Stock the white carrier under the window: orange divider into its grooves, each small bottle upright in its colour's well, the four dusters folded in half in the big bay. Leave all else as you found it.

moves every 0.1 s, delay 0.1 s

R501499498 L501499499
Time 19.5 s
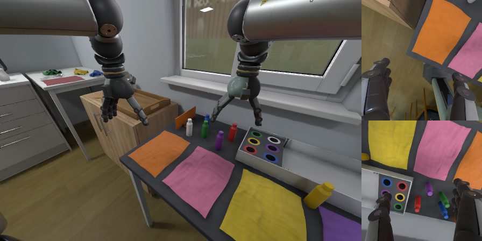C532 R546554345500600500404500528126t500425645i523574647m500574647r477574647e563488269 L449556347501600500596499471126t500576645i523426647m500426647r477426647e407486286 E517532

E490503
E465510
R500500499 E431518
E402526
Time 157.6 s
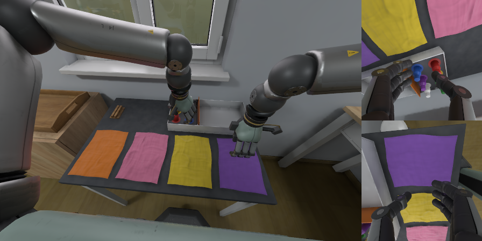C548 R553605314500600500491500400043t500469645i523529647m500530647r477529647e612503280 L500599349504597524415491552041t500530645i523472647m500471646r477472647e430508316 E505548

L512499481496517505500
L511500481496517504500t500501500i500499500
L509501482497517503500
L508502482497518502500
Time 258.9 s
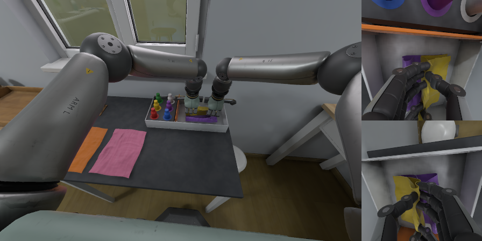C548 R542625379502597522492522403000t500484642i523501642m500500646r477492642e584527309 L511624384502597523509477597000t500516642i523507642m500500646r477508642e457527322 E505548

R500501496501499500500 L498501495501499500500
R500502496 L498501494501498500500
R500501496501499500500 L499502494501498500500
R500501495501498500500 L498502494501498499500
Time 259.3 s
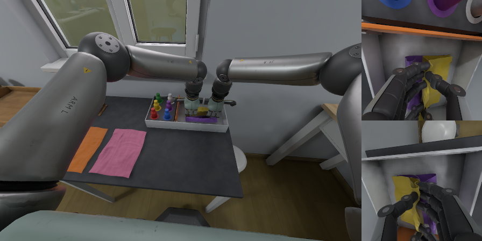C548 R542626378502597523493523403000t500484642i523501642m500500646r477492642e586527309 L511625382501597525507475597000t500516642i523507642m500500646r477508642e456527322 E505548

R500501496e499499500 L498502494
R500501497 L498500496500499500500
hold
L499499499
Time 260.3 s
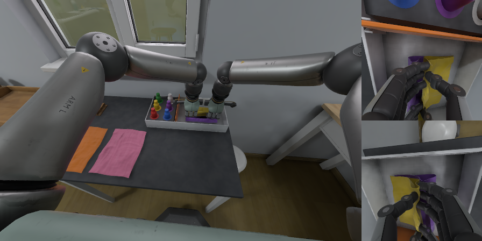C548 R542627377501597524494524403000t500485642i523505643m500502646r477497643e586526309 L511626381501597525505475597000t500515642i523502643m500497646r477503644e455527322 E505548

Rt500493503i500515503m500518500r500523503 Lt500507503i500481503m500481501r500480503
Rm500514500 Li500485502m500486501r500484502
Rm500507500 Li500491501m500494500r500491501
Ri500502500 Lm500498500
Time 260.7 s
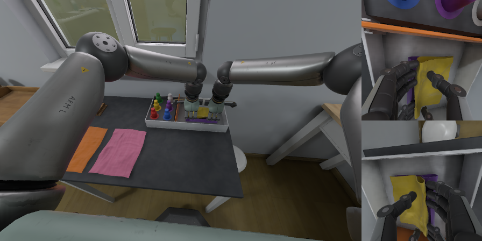C548 R542627377501597524494524403023t500479645i523519646m500520646r477518646e586526309 L511626381501597525505475597023t500521645i523482647m500480646r477481647e455527322 E505548

Lt500501500r500499500
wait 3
R499497498 L499497498
R499494497 L499495497
R500490496 L499491496
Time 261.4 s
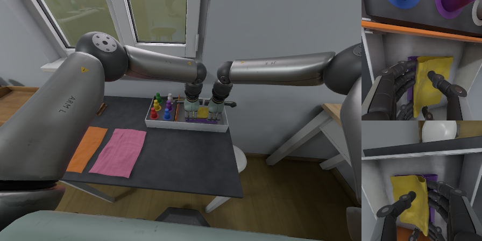C548 R542626377501597524494524403024t500479645i523520646m500520646r477520646e586525308 L511625380501597525505475597024t500522645i523480647m500480646r477480647e455526322 E505548

R500486495t500498500i500502500m500501500r500502500 L498486495t500502500i500499500m500499500r500498500
R499481493499500500500 L498481493499501500500
R498477492498501500500 L498477492498501500500i500498500
R497472491498502500500t500497500i500503500m500503500r500503500 L496473492497501500500t500503500i500497500m500497500r500497500
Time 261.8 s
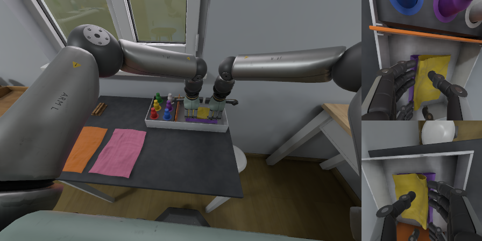C548 R542619375501597523494523403026t500477645i523521646m500521646r477521646e588521306 L510619378502597524506476597026t500523645i523479647m500479646r477479647e453521321 E505548

R496469490497502500500t500498500i500502500m500502500r500502500 L495470491497502501500t500501500i500498500m500498500r500499500
R492474486497501500500t500496500i500504500m500504500r500504500 L491474486496502501500t500504500i500496500m500496500r500496500
R487481482497501500500t500498500i500501500m500501500r500501500 L487480482496501500500t500501500i500499500m500499500r500499500
R482489477496501500500t500496500i500504500m500504500r500504500 L482488477496501500500t500505500i500496500m500496500r500496500
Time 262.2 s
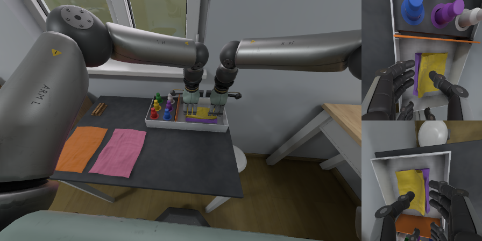C548 R539608370501598519492519402032t500475645i523524646m500524646r477524647e587515304 L508608373502598519508481598031t500525645i523476647m500476647r477476647e447514319 E505548

R478494472496501500500t500498500i500501500m500501500r500501500 L478494474496501501500t500501500i500499500m500499500r500499500
R477498471496500500500t500495500i500504500m500505500r500505500e492495501 L476498473497500501500t500504500i500496500m500496500r500496500
R477498471496500500500t500499500i500501500m500501500r500501500 L476498472497500500500t500501500i500499500m500499500r500499500
R476498471497501500500t500496500i500504500m500505500r500504500 L476498471496501500500t500504500i500496500m500496500r500496500
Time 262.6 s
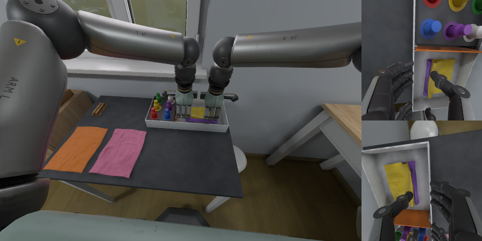C548 R530606358502599514491514401038t500471645i523527647m500527646r477527647e585513304 L499606362501599514509485599037t500528645i523473647m500474647r477473647e435511318 E505548

R477498472497501501500t500499500i500501500m500501500r500501500 L477498472496501501500t500501500i500499500m500499500r500499500
R477499471496500501500t500495500i500505500m500505500r500505500 L477499472496500501500t500504500i500496500m500496500r500496500
R477501472496500500500 L476500473496500501500t500505500i500495500m500495500r500495500
R476504473496501500500i500504500 L476504475496501500500
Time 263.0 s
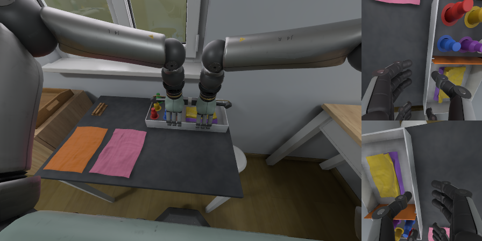C548 R521606346501600509490509401044t500468645i523530647m500530646r477530647e581513305 L489606350501600509510491599042t500531645i523471647m500471647r477471647e423510316 E505548

R475507474497501501500 L476508476497501500500e477502495
R475510475497501501500 L475511476497500501500m500499500r500499500e478503495
R475511476497500501500 L475511477497500501500e478505495
R476511477497500500500 L475511477497501501500
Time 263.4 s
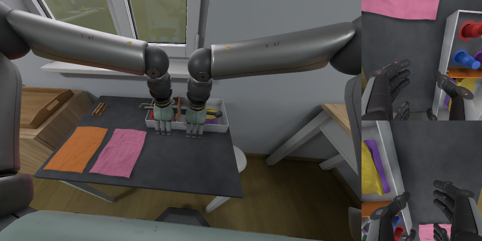C548 R510610335501600504489504401048t500466645i523533647m500532646r477532647e575515308 L478610339500600505511495599049t500534645i523467647m500467647r477467647e413511313 E505548

R477511478498500500500 L477510479497501500500
R479509480498501501500e483505505 L480510481497500500500
R483507483498501501500 L483508484498500501500
R488506486498500500500 L487506486498500501500
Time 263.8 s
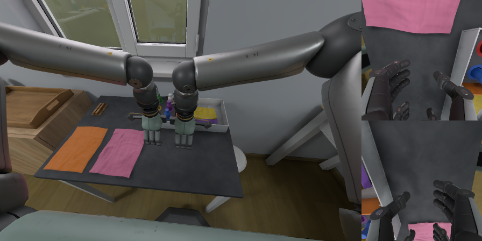C548 R500614326500600501488501401049t500466645i523533647m500532646r477532647e568517310 L469615331501600500512499599049t500534645i523467647m500467647r477467647e404514311 E505548

R490505489 L490504489
R493503493499500501500 L493503493
R496501495 L496502496
R499500497 L499500497
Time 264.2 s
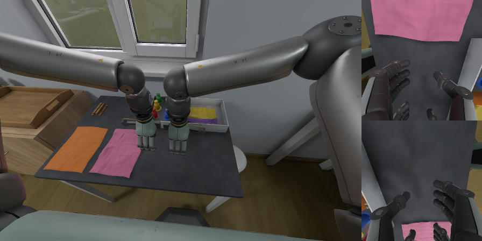C548 R496617322500600498488498401049t500466645i523533647m500532646r477532647e565519311 L465617327500600499512501599049t500534645i523467647m500467647r477467647e401515309 E505548

R500499498500500500500 L501499498
R501499499
hold
hold
